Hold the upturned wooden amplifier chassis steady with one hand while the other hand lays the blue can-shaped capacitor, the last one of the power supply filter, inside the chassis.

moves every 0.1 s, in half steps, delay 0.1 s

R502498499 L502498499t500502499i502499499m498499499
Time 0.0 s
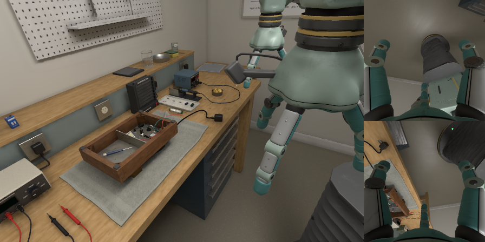C533 R557564404500600500519500402142t500418647i571541647m429541647e618519437 L533554304500600500481500598142t500582647i571459647m429459647e581518257

Lt500516492i514492492m486492492
Lt500519489i515491491m485491491
Li513492491m487492491
L505498497
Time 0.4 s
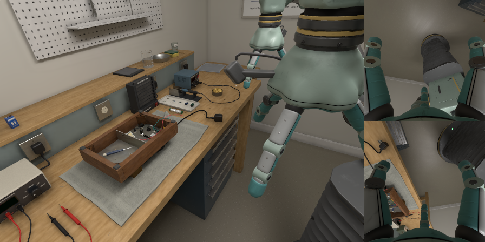C533 R557564404500600500519500402142t500418647i571541647m429541647e618520437 L533554304500600500481500598142t500598638i583452640m417452640e580518257

hold
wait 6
L505496497
L505496495
hold
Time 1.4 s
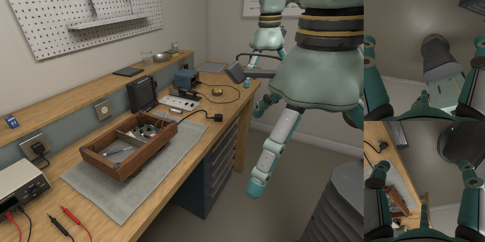C533 R557564404500600500519500402142t500418647i571541647m429541647e618520437 L533554304500600500481500598142t500601635i587449636m413449636e581518257

hold
hold
L504498499
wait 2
R504504499e496508499 L504506499e497510503
R505520497e496522499 L502520499e497526503
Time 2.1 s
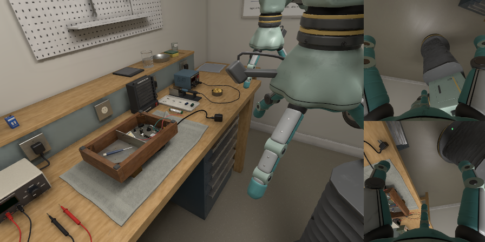C533 R557564404500600500519500402142t500418647i571541647m429541647e618520437 L534554304500600500481500598142t500601635i587449636m413449636e581518256

R502538499e496540501 L503540497e496544501
R502556499e495556503 L503558497e494558498
R502564499e495562505 L503566497e495564497
R502562499e495562503 L504562499e496562499
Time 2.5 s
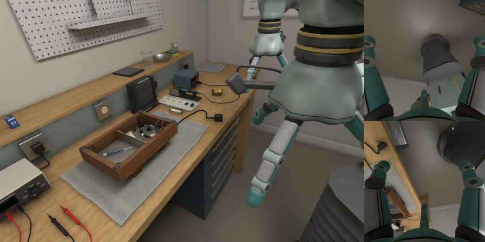C533 R557569404500600500519500402142t500418647i571541647m429541647e618524437 L534559304500600500481500598142t500601635i587449636m413449636e580523256

R503558497e496558501 L504558499e498560501
R502554499e496556499 L504554499e497558503
R503552497e496556499 L504554499e499558504
R502552499e496556499 L502554499e499558504
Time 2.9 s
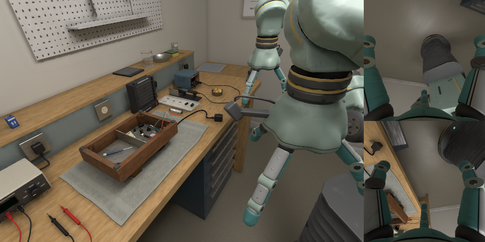C533 R557579404500600500519500402142t500418647i571541647m429541647e618534438 L534569304500600500481500598142t500601635i587449636m413449636e580532255

R502548499e497554497 L502550499e500556506
R502538499e500548492 L502538499e503552513
Le503534513
hold
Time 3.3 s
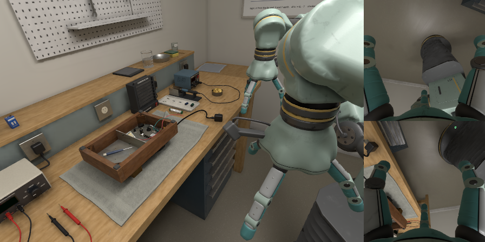C533 R557588404500600500519500402142t500418647i571541647m429541647e618542438 L534577304500600500481500598142t500601635i587449636m413449636e580541255

L505500497
L503500497
R502500499
hold
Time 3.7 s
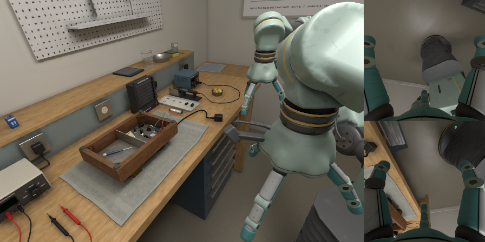C533 R558589404500600500519500402142t500418647i571541647m429541647e618544437 L534578304500600500481500598142t500601635i587449636m413449636e581543256

hold
hold
R503496505499498502500
R499494512498496506500
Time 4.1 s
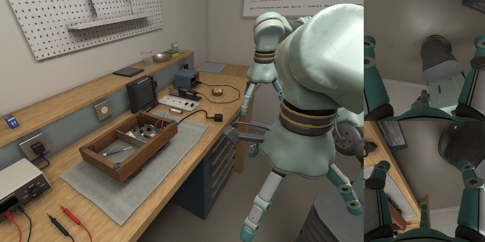C533 R557589404500600500519500402142t500418647i571541647m429541647e618544437 L534579304500600500481500598142t500601635i587449636m413449636e581543256

R496492524497494510500
R493492535497490512500
R491490547496486515500
R488490559495482519500
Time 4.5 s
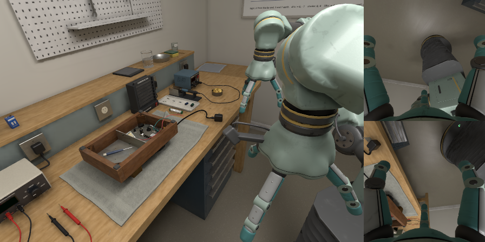C533 R556588408496600498522499403142t500418647i571541647m429541647e620546439 L534579304500600500481500598142t500601635i587449636m413449636e581543256

R487490571496480522500
R487494581497476526500
R484496591499474529500e527564545
R482502599501470529500e524574548
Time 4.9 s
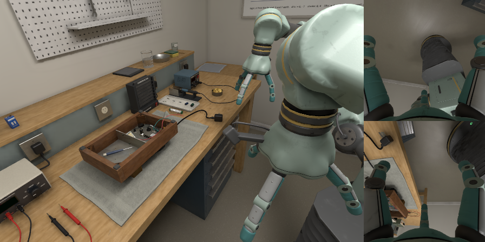C533 R554587420484599495533500406142t500418647i571541647m429541647e625552444 L534579304500600500481500598142t500601635i587449636m413449636e581543256

R480506606502468530500e518582548
R477514610504464530500e515586545
R475522609508462531500e509592544
R471530608512458532500e499596541
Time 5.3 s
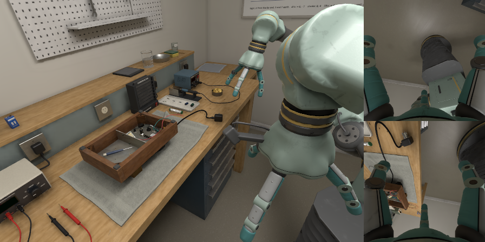C533 R550588436469595491549508413142t500418647i571541647m429541647e629564451 L534579304500600500481500598142t500601635i587449636m413449636e581543256

R465538607516456531500e490598539
R459544601519454530500e479598534
R450548592524452527500e464596528
R445550583528450526500e455590521
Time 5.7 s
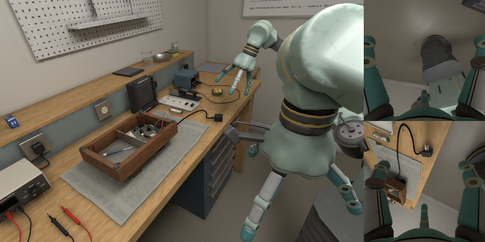C533 R544595453456589489565524428142t500418647i571541647m429541647e629580458 L534579304500600500481500598142t500601635i587449636m413449636e581543256

R438548570533448523500e444584514
R430544560537448522500e433576509
R425540548540446519500e425566503
R420532537543446518500e422554498
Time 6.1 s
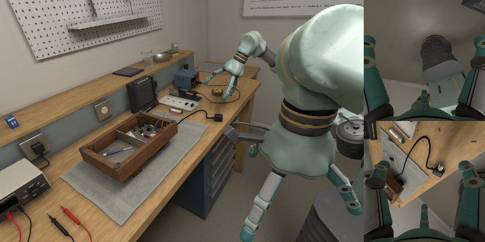C533 R534603465448585490578543454142t500418647i571541647m429541647e622593461 L534579304500600500481500598142t500601635i587449636m413449636e581543256

R420526526544448514500e421540493
R421516516543450511500e419528487
R423506508544454507500e418516482
R427496501542456505500e416508480
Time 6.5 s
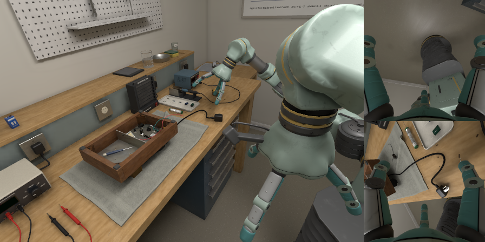C533 R521607470444583494583555489142t500418647i571541647m429541647e610601460 L534579304500600500481500598142t500601635i587449636m413449636e581543256

R432486498543458503500e423496477 Le495502503
R439476496543460503500e430488475
R445468496543464503500e440480476
R450458495543466503500e440472476
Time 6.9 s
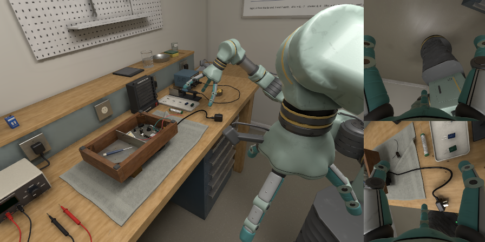C533 R511606471444583500581555519142t500418647i571541647m429541647e598601457 L534579304500600500481500598142t500601635i587449636m413449636e580543256

R458456495539470502500e452472477
R466456495533474501500
R474458497529478499500
R480462497525482500500
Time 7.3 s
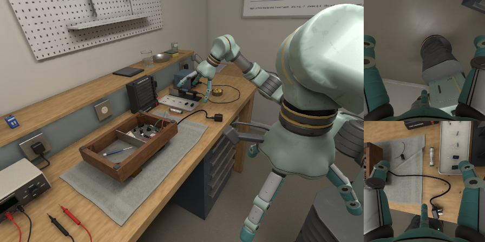C533 R503600471443582507576549543142t500418647i571541647m429541647e590597454 L534579304500600500481500598142t500601635i587449636m413449636e581543256

R486468498520486501500
R490474497516490500500
R496482499
hold
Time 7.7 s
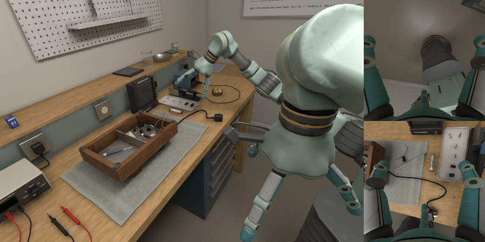C533 R501595471443581512572543554142t500418647i571541647m429541647e586594452 L534579304500600500481500598142t500601635i587449636m413449636e581543256

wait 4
R503494497
R505492497
hold
R505492497
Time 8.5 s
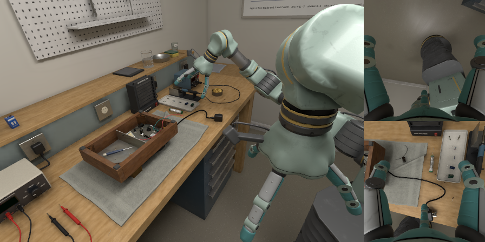C533 R500595471443581512572542555142t500418647i571541647m429541647e586593451 L534579304500600500481500598142t500601635i587449636m413449636e581543256

hold
hold
hold
R503502505507498498500t500505500i496498500m504498500 L485508510508494510500t500480510i479512510m521512510
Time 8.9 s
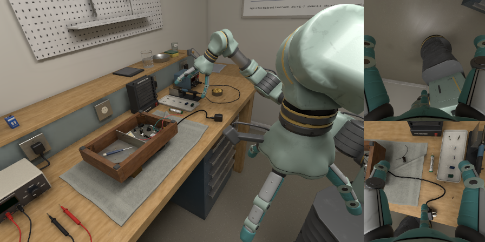C533 R501594470443581512572542555142t500418647i571541647m429541647e586593451 L534579304500600500481500598142t500601635i587449636m413449636e581543256

R501508513512498495500t500512500i490494500m510494500 L467518522514488518500t500469511i473516510m527516510
R499514518514498493500i490494500m510494500 L450526532520484526500i477514508
R498516522515498492500t500509499i491495499m509495499 L443530536523482529500i484509503m516509503
R498516522515496492500t500506500i491495500m509495500 L441530536525482530500t500494501i488507501m513507501
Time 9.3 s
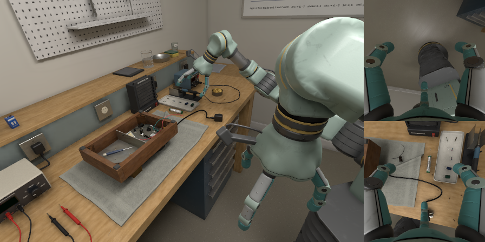C533 R500596473445582516572538558125t500430647i561535647m439535647e585593451 L528582307491599506476492597129t500572646i562464646m438464646e578546254

R500516523515496490500t500505500i490494500m510494500 L442530538525482530500t500497500i489506500m512507500
R500516523515496490500t500506500i490494500m510494500 L442530538525482530500t500498500i490506500m510506500
R501516521515496490500t500507500i490494500m510494500 L442530538527482530500t500497500i496503500m504503500
R498516522515496490500t500508500i490494500m510494500 L442530538528482528500t500494500i496502500m503502500
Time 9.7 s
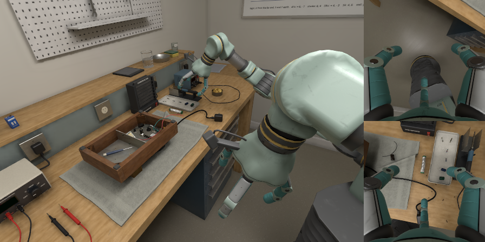C533 R500599477449583521573529562102t500437647i549528647m451528647e584593451 L518587314475595518469475592105t500568647i550471646m451471646e573553250

R499518520515496490500t500508500i490494500m510494500e491492495 L443530536530484529500t500490500
R499516520515496490500t500508500i490494500m510494500e495494495 L441530536530484527500t500488500i498501500
R499518520515496490500t500508500i490494500m510494500e497494495 L440530538530484527500t500494500i490506500m510506500
R501518521515496490500t500509500i489494500m511494500 L440530538530484527500t500499500i499501500m501500500
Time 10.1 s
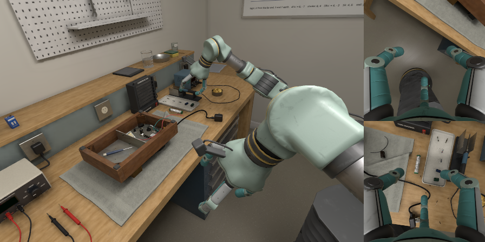C533 R500603480454584527573519566078t500447647i538522647m462522647e584592450 L508592321459587529466456583094t500556647i547473646m453473646e568561247

R499518520515496490500t500511500i489494500m511494500 L442530538530486527500t500501500i500501500m500500501
R499518520515496490500t500512500i489494500m511494500 L442532538533486525500t500498500i504498500m496498500
R499518520515496490500t500512500i495497500m505497500 L442532538533486525500
R499518520513496489500t500512500i496497500m504497500e488492493 L440532538533486525500
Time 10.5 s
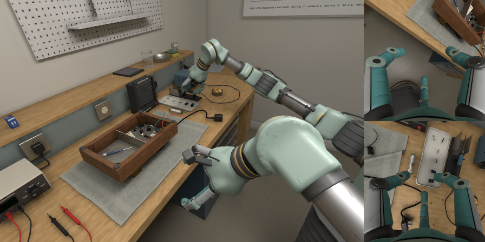C533 R499606484458585533572509568050t500460647i526515647m474515647e583592450 L498596327446575539467439572091t500556647i546474647m454474647e563571246

R499518520514496487500t500512500e488490491 L440532538533488525500
R499518520514498487500t500505498i490494496m510494496e486488490 L442532538533490523500
R497520518514498487500t500503500i499500500m501500500 L442532538535490524500
R497520518513496489500t500506498i493497497m507497497 L442534538535490524500
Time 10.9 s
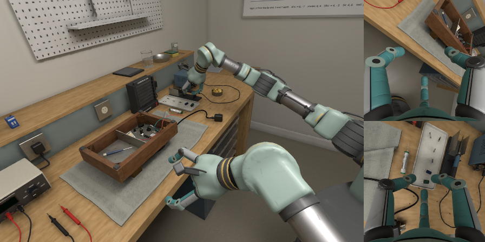C533 R499610488463585538571499570033t500472646i520511645m480511645e582591449 L488601334435560547471423557092t500554647i546474647m454473647e559583246

R497520518513496489500t500513496i488493494m512493494 L440534538535490524500
R497520518513496489500t500501500i501500500m499500500 L440534538536492522500
R498520516514496487500t500496502i507504503m493504503e483494487 L442534538536492522500
R498522516514496487500 L440536538536492522500
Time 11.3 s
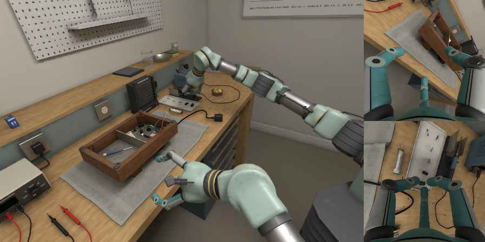C533 R498613491468584543570490571021t500478644i515508643m485508643e580591448 L478606341426542553478411540092t500554647i546474647m454473647e556597250

R498522516512496487500 L440536538537494522500
R498522514512496487500 L440538538537494522500
R496522514512496487500 L444536539537496522500
R497520512511496489500 L449536534534498521500e522632597
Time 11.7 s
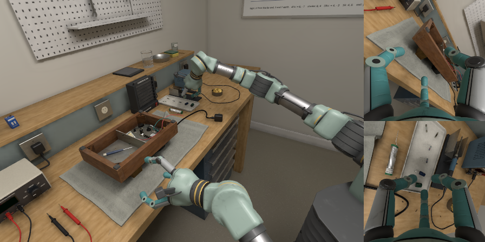C533 R497617494473583548567480572036t500474647i522513647m478513647e578590446 L468612347421522557487403520092t500554647i546474647m454473647e555614257

R497518510511498489500 L457532530530498518500e533634618
R500514506508498492500e481496487 L468530520523498514500e536612613
R501506502 L481522509e526568580
R504500501 L491512502
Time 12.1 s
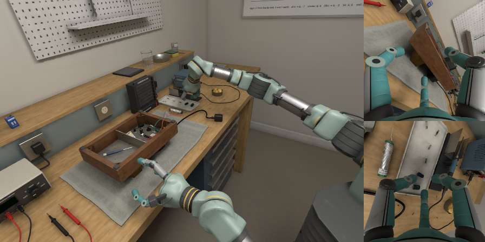C533 R496621496478582552564472571036t500474647i522513647m478513647e575591445 L461617353419506559496400505092t500554647i546474647m454473647e559633272

hold
hold
hold
R494514515 L487498511
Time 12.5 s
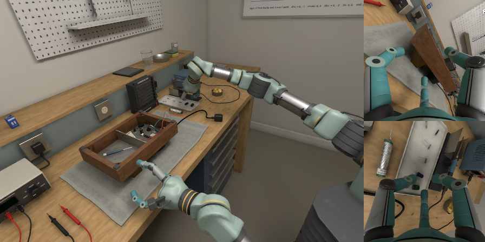C533 R496621496478582553564472571036t500474647i522513647m478513647e575590445 L460618353419504558497400503092t500554647i546474647m454473647e561638277

R487530532498502499500 L471498523
R482546543 L458500534501500502500
R483552539499502498500 L456502540501502502500
R491546527 L470508544500502500500e494402562
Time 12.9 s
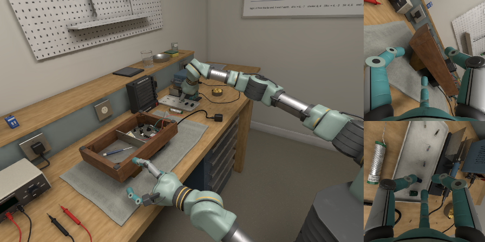C533 R494626501479583552565472571036t500474647i522513647m478513647e571591442 L455618357419504558498400503092t500554647i546474647m454473647e560633281

R497534512500500500500 L480502528e491400547
R504522501 L483492502500496500500e497416536
R507512498 L490486485501496502500
hold
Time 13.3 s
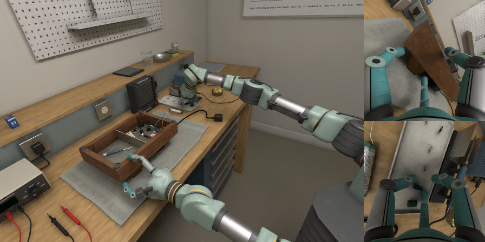C533 R493632504479583552564472571036t500474646i522513647m478513647e566594438 L450619362419504559498400503092t500554647i546474647m454473647e559618290

L505494491
hold
R505500497
Rt500498501
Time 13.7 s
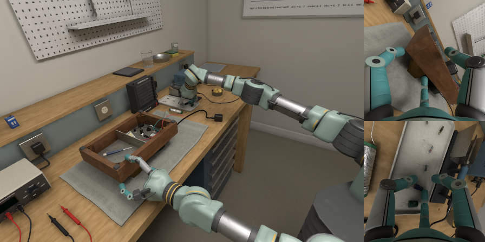C533 R493632504479583552565472571035t500475646i522513647m478513647e567594439 L449618361419502558499400502092t500554647i546474647m454473647e559615291

hold
hold
R507500496t500497501 L509496496t500498500i498501500m502501500
R509500496m499499500 Lt500489500i490505500m510505500
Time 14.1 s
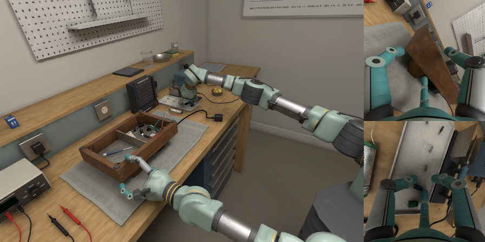C533 R493632504479583552565472571035t500475646i522513647m478513647e567594439 L449619361419503558498400502092t500554647i546474647m454473647e559614291

Rt500497502 Lt500488500i489506500m511506500
Lt500488500i490506500m510506500
Rt500496502 Lt500496500i498502500m502502500
Lt500497499i497503499m503503499
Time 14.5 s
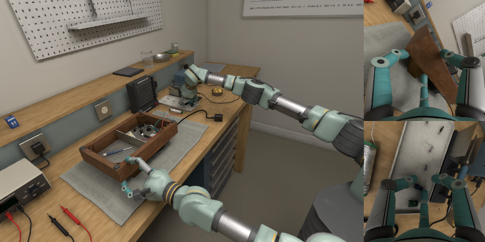C533 R493632504478583552565472571035t500475647i522513647m477512646e567594440 L449618361419503558498400502072t500545647i537478647m463478647e559614291

Rm500501500 Lt500493498i493505498m506505498
Lt500491498i491507498m509507498
Li491506498m509506498
R507500496t500495501 Lt500488498i491507498m510507498
R507498496 Li492507498
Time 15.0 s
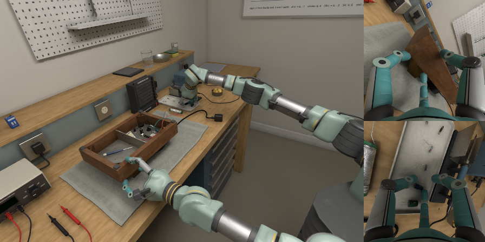C533 R493632504478583552565472571035t500475647i522513647m478513646e568594440 L449619361419503558498400502065t500544647i532479646m468479645e559614291

R509496496
hold
hold
hold
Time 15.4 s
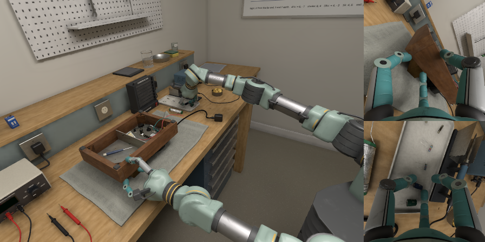C533 R493632504479583552565472571036t500473647i522513647m478513646e568594440 L449618361419503558498400502062t500544647i530479646m471479645e559614290

R505496495t500503500i496498500m503498500
Rt500510500m509495500
R503496495t500508500i496497500m506497500
R503496495t500506500i496497500m504497500
